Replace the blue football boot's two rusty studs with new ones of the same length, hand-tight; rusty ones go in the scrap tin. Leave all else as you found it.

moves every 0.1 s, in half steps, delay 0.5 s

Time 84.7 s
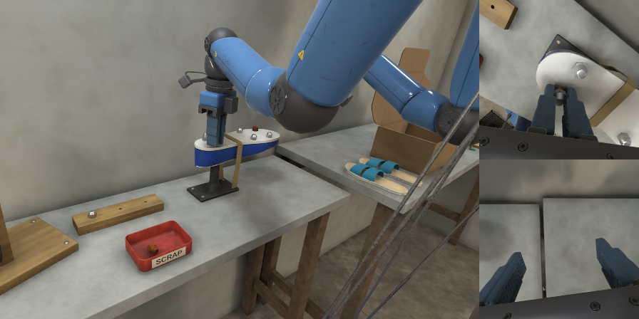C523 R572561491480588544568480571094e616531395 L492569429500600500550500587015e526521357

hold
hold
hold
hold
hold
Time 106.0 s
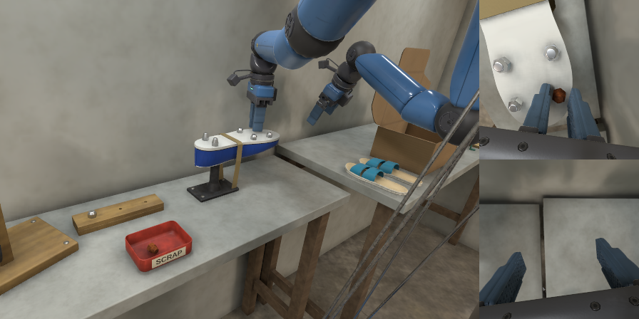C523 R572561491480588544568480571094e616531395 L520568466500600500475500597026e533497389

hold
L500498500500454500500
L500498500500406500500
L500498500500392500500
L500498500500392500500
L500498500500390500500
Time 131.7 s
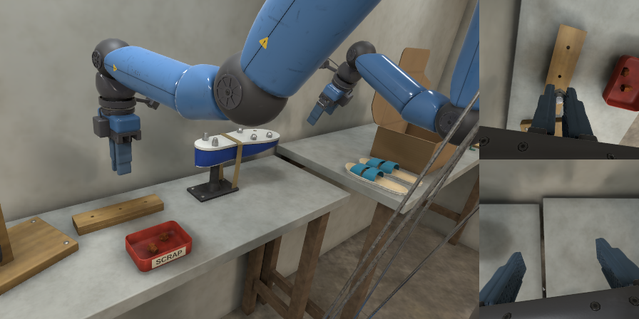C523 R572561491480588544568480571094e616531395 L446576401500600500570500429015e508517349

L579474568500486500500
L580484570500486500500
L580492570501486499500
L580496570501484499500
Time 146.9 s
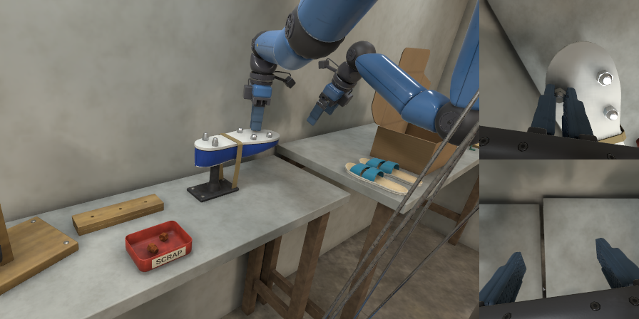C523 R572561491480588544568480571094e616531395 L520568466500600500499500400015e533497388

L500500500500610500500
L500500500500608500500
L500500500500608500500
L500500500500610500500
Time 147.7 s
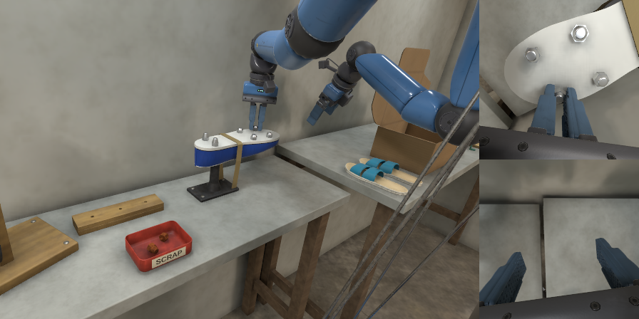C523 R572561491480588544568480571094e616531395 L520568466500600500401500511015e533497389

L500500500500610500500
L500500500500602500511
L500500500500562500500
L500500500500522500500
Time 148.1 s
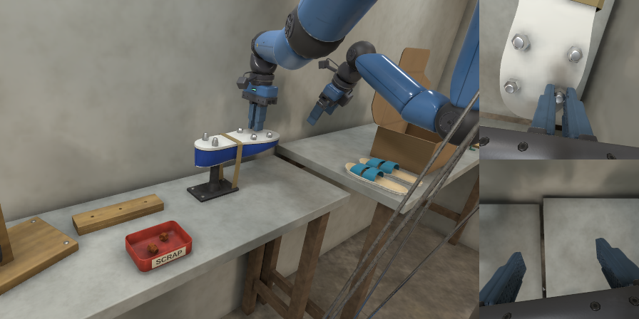C523 R572561491480588544568480571094e616531395 L520568466500600500442500581015e533497389

hold
hold
hold
L500498500500492500500
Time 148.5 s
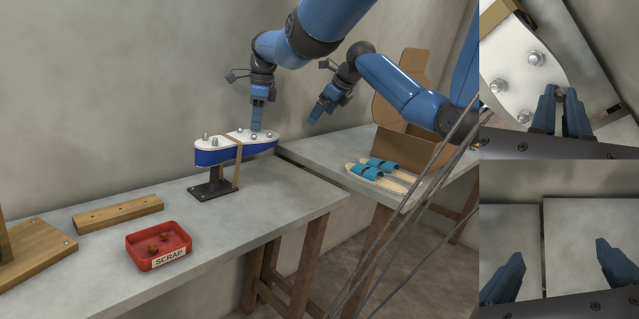C523 R572561491480588544568480571094e616531395 L520568466500600500520500598015e533497389

L500498500500452500500
L500500500500412500500
L499500499500394500500
L500498500500390500500
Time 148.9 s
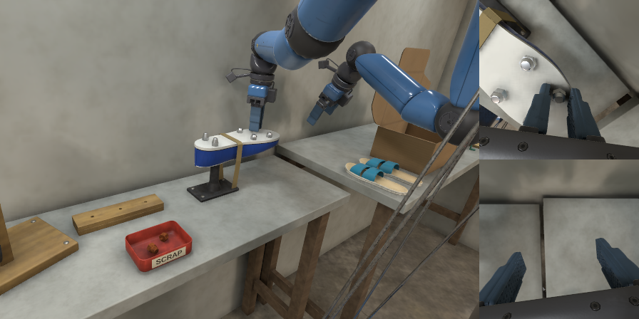C523 R572561491480588544568480571094e616531395 L520568466500600500529500596026e533497389

L501500499500392500500
L501500499500392500500
L500500500500390500500
L500498500500390500500
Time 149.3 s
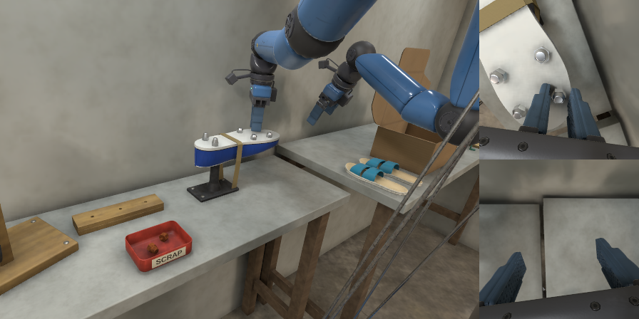C523 R572561491480588544568480571094e616531395 L520568466500600500484500599026e533497389

L500498500500392500500
L500500500500392500500
L500500500500390500500
L500500500500390500500
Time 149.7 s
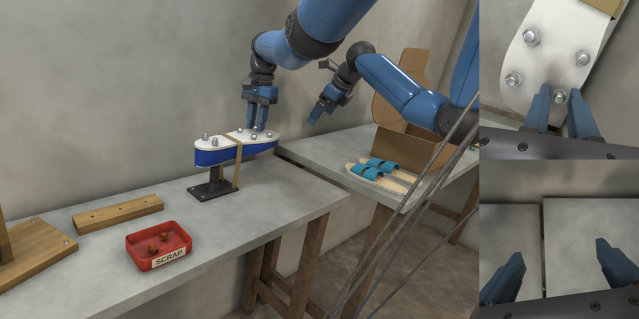C523 R572561491480588544568480571094e616531395 L520568466500600500416500554026e533497388

L500498500500392500500
L500498500500392500500
L501500499500392500500
L501500499500390500500
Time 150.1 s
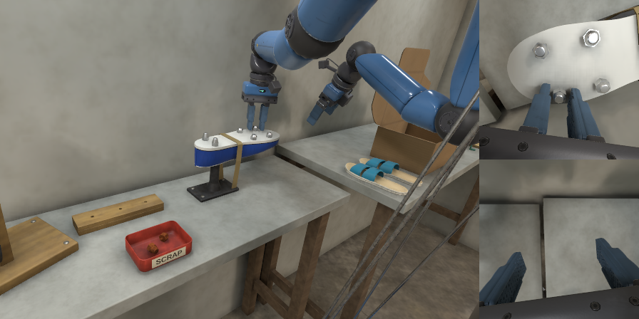C523 R572561491480588544568480571094e616531395 L520568466500600500404500473026e533497389

L500500500500390500500
L500498500500392500500
L499500499500392500500
L499500499501398501500
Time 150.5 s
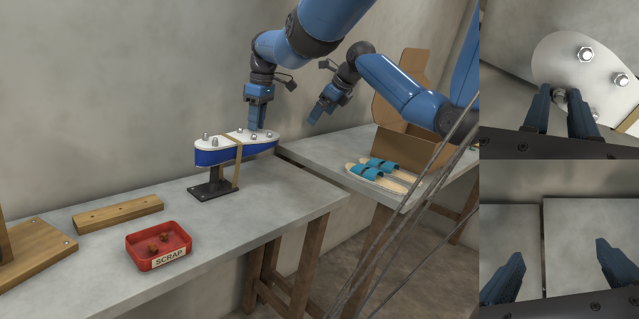C523 R572561491480588544568480571094e616531395 L520568467500600500455500411026e533497389

L500500500501438501500
L500500500500480500500
hold
L500498500500500500474
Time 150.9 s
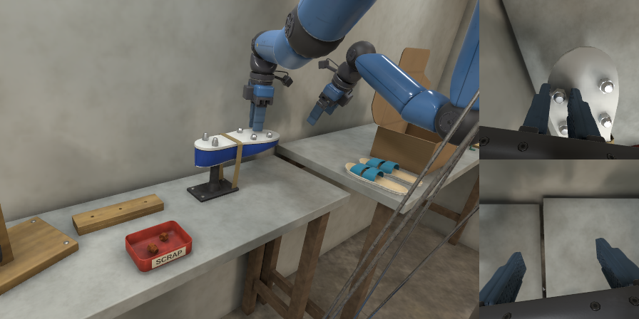C523 R572561491480588544568480571094e616531395 L520568466500600500536500407026e533497389

hold
hold
hold
hold
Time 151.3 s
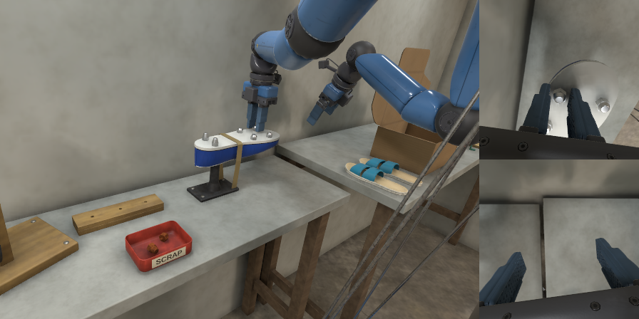C523 R572561491480588544568480571094e616531395 L520568466500600500569500427026e533497388

hold
hold
hold
L500500500500546500500
L500500500500592500500
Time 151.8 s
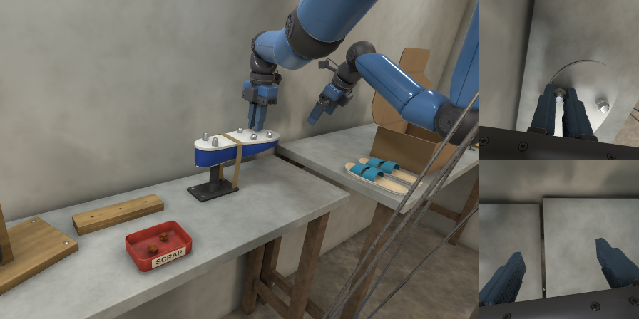C523 R572561491480588544568480571094e616531395 L520568466500600500569500427015e533497389

L500500500500608500500
L500500500500610500500
L500500500500608500500
L500500500500608500500
L500500500500610500500
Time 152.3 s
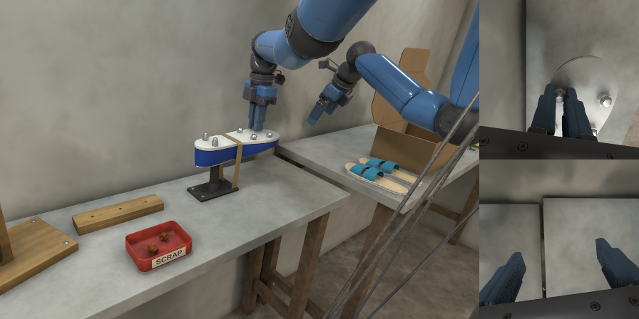C523 R572561491480588544568480571094e616531395 L520568466500600500549500413015e533497389

L500500500500608500500
L500500500500608500500
L500500500499610499500
L500500500499610499500
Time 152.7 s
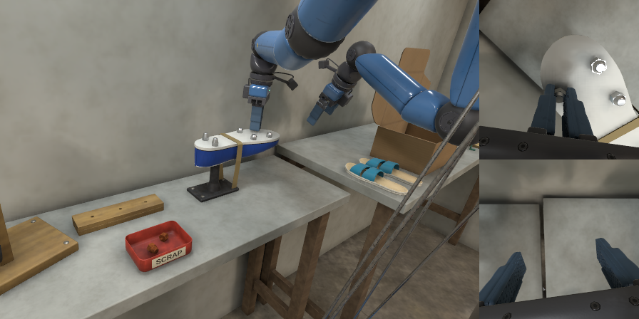C523 R572561491480588544568480571094e616531395 L520568466500600500468500405015e533497388

L500500500500608500500
L500500500500608500500
L500500500500610500500
L500500500500610500500
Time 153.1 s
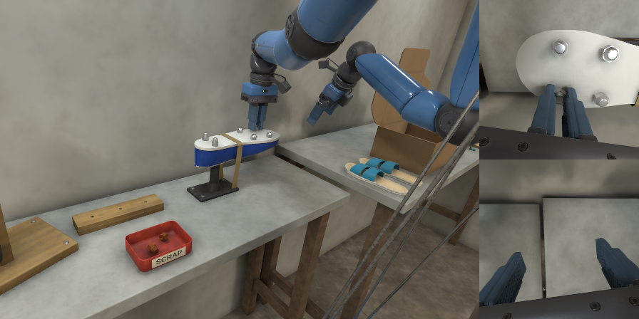C523 R572561491480588544568480571094e616531395 L520568466500600500408500460015e533497388

L500500500500608500500
L500500500500608500500
L500500500500610500500
L500500500500610500500
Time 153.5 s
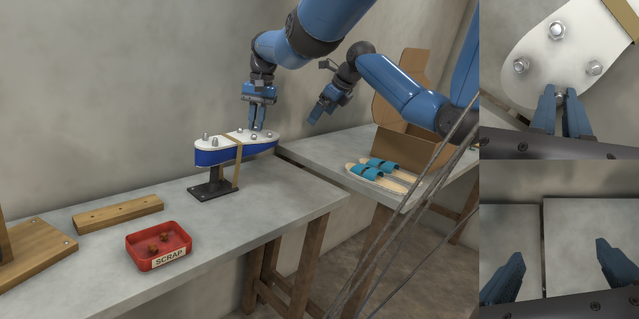C523 R572561491480588544568480571094e616531395 L520568466500600500409500541015e533497389

L500500500500602500511
L500500500500562500500
L500500500500520500500
hold
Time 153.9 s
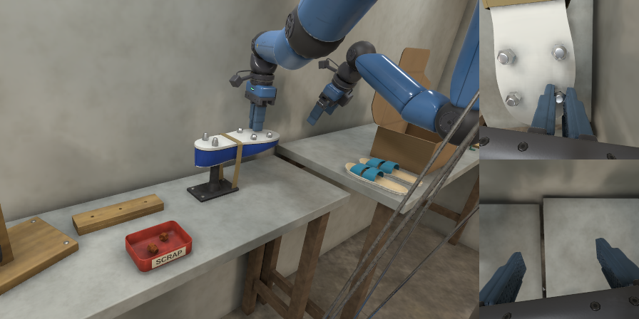C523 R572561491480588544568480571094e616531395 L520568466500600500470500595015e533497389

L500500500500500500500
hold
L500498500500492500500
L500498500500454500500
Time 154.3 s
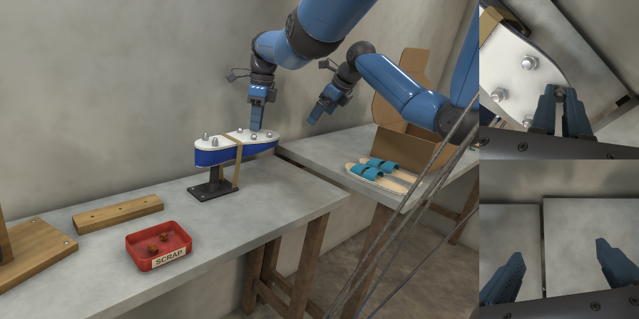C523 R572561491480588544568480571094e616531395 L520568466500600500528500596015e533497388

L500500500500412500500
L500500500500394500500
L500500500500392500500
L500498500500392500500
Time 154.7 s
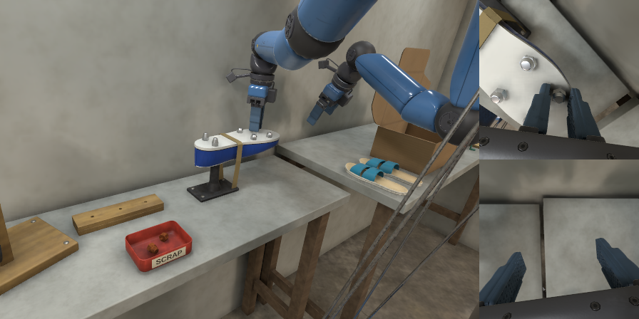C523 R572561491480588544568480571094e616531395 L520568466500600500528500596026e533497389

L500498497500390500500
L500500497500390500500
L500500500500392500500
L500500500500392500500
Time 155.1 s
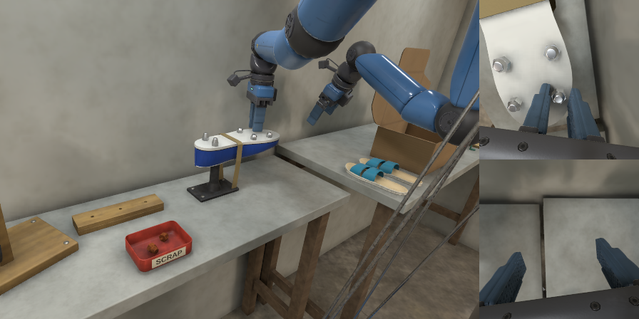C523 R572561491480588544568480571094e616531395 L520568466500600500464500593026e533497389

L500500500500390500500
L500500500500390500500
L500498500500392500500
L500498500500392500500
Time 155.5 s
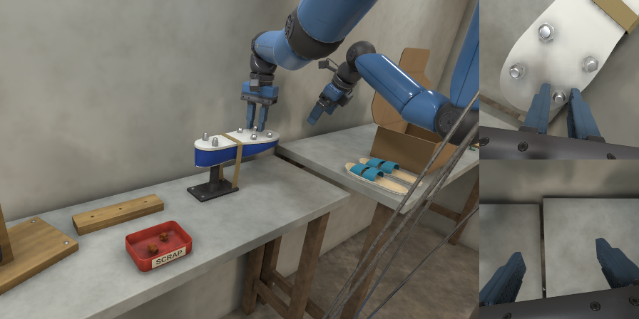C523 R572561491480588544568480571094e616531395 L520568466500600500406500535026e533497388

L500500500500390500500
L500500500500390500500
L501500499500392500500
L501498499500392500500
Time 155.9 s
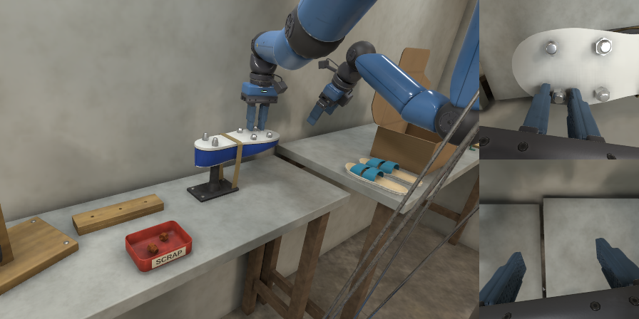C523 R572561491480588544568480571094e616531395 L520568466500600500407500463026e533497389

L500500500500390500500
L500500500501390501500
L500498500501400501500
L500500500500438500500
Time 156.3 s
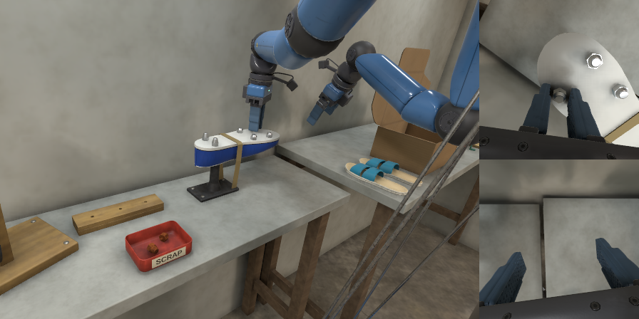C523 R572561491480588544568480571094e616531395 L520568466500600500475500403026e533497389

L500500500500478500500
hold
L500498500500500500474
L500498500
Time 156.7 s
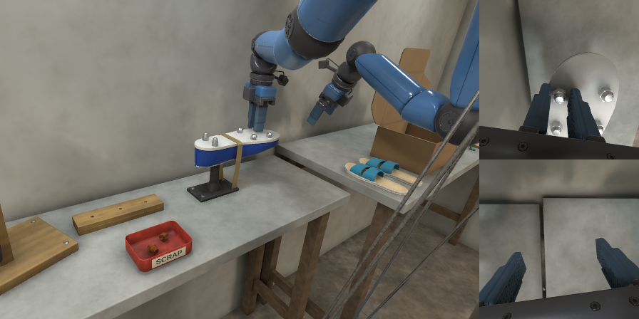C523 R572561491480588544568480571094e616531395 L520568466500600500554500416026e533497389

hold
hold
hold
L500500500
L500500500500508500500
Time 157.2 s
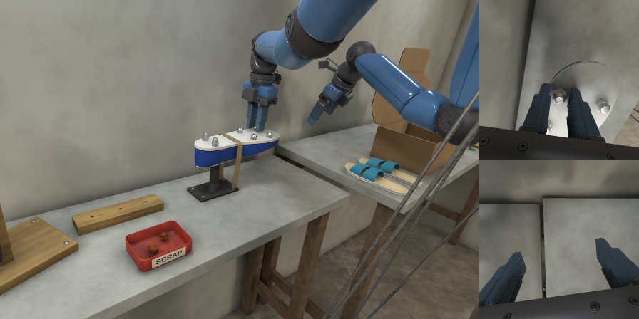C523 R572561491480588544568480571094e616531395 L520568467500600500569500428026e533497389

L500500500500548500500
L500500500500588500500
L500500500500604500500
L500500500500608500500
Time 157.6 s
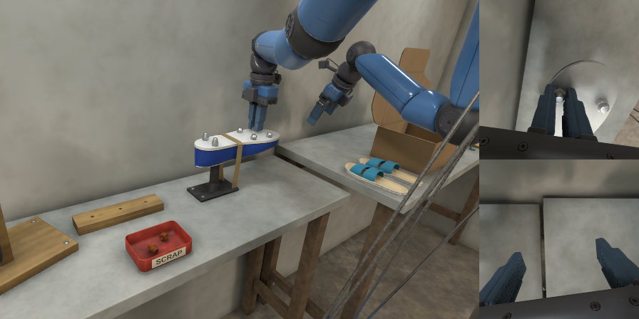C523 R572561491480588544568480571094e616531395 L520568466500600500569500428015e533497389

L500500500500610500500
L500500500500610500500
L500500500500610500500
L500500500500608500500
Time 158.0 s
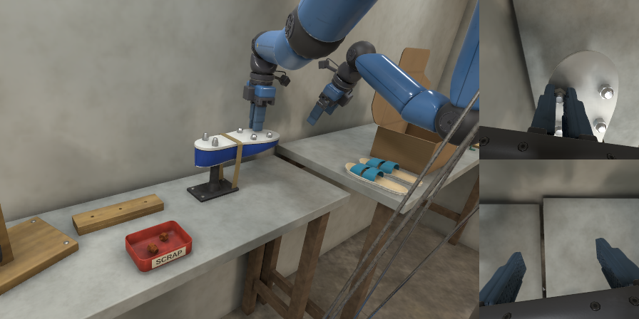C523 R572561491480588544568480571094e616531395 L520568466500600500530500405015e533497389

L500500500500608500500
L500500500500610500500
L500500500500610500500
L500500500500610500500
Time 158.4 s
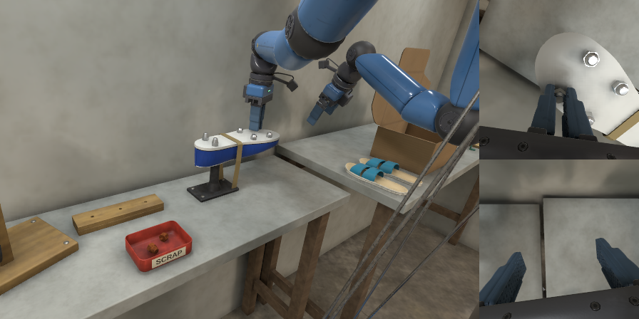C523 R572561491480588544568480571094e616531395 L520568466500600500449500414015e533497388

L500500500500608500500
L500500500500608500500
L500500500500610500500
L500500500500610500500
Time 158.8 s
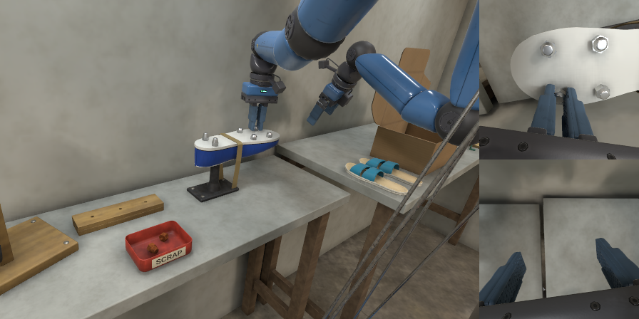C523 R572561491480588544568480571094e616531395 L520568466500600500402500480015e533497388

L500500500500608500500
L500500500500608500500
L500500500500610500500
L500500500500602500511
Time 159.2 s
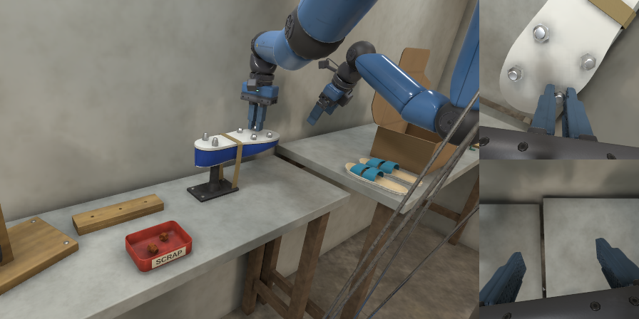C523 R572561491480588544568480571094e616531395 L520568466500600500420500559015e533497388

L500500500500562500500
L500500500500522500500
hold
hold
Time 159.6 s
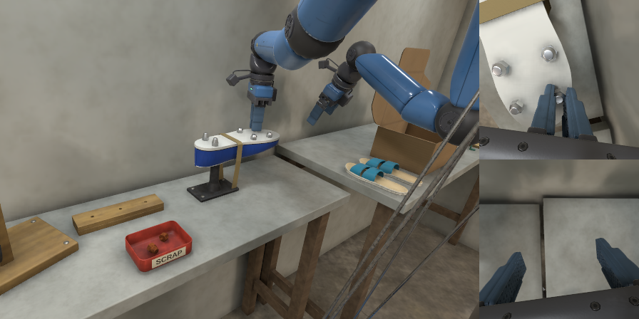C523 R572561491480588544568480571094e616531395 L520568466500600500490500600015e533497388

hold
hold
hold
L501500499500452500500
